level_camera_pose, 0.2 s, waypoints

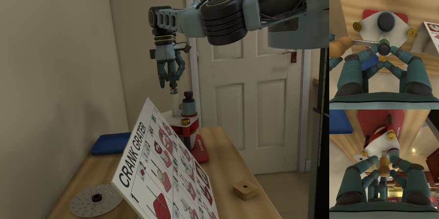R 15 145 980, 0 85 -53, 100 0 -1, 23, tips 19 -20 131, 19 20 131, -19 20 131, -19 -20 131. L -5 156 872, 0 100 0, 10 0 -100, 21, tips 19 18 130, 19 -19 131, -19 -6 127, -19 6 127. Base. Camera 414, -3 27 96, 99 10 0
R504536495500585447600500499023t500500500i500500500m500500500r500500500 L499539468500600500510500400021t500500500i500500500m500500500r500500500 B500500500

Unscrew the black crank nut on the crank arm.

Ri500501500m500481492r500520492 L499539468500600500507500400023t500502500i500498500m500498500r500502500
